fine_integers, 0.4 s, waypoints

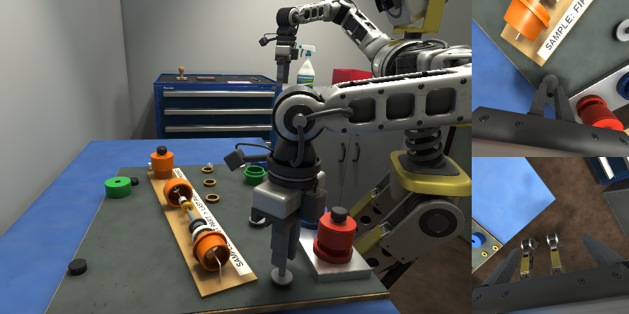R 391 -157 1045, 0 0 -100, 0 -100 0, 110. L 254 572 884, 0 0 -100, -38 -92 0, 16. Base. Camera 218 941 1170, 28 -89 -35, -95 -30 3
39129,-15711,104475,-31410,19,-12,11000,25356,57227,88372,30796,-6109,-19,1606,0,0,0

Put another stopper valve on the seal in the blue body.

39127,-15715,104461,-31411,19,-11,11000,25333,57235,88033,30799,-6109,-22,6,0,-1,3
